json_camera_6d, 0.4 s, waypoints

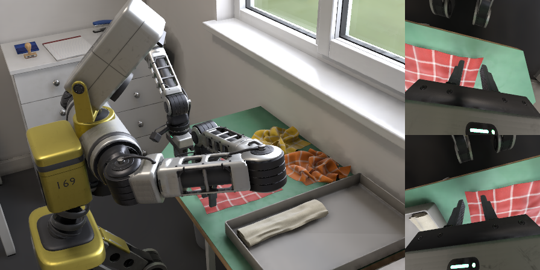R 18 177 1348, 5 86 50, -43 -44 79, 38. L -66 91 1506, 5 86 50, -43 -43 79, 38. Base. Camera 875, -5 -86 -50
{"right": {"position": [0.018, 0.177, 1.348], "rotation": [-0.902, 0.252, -0.349, -0.428, -0.437, 0.791], "gripper": 0.038}, "left": {"position": [-0.066, 0.091, 1.506], "rotation": [-0.901, 0.254, -0.350, -0.430, -0.435, 0.791], "gripper": 0.038}, "base": [0.000, 0.000, 0.000]}

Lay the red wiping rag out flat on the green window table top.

{"right": {"position": [0.014, 0.168, 1.362], "rotation": [-0.902, 0.252, -0.350, -0.428, -0.437, 0.791], "gripper": 0.038}, "left": {"position": [0.065, 0.055, 1.503], "rotation": [-0.901, 0.255, -0.350, -0.430, -0.435, 0.791], "gripper": 0.038}, "base": [0.000, 0.000, 0.000]}
